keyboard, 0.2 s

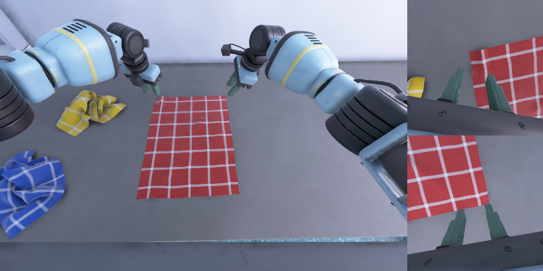R 99 434 522, -33 92 19, -3 -21 98, 33. L -189 439 514, 6 98 21, 93 3 -37, 37. Base. Head 0 54. Camera 1264, 0 81 58, 100 0 0

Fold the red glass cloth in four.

R> a1 r8 s17 k5 e1 l3 z5 L> a1 r7 s15 k2 e7 z3
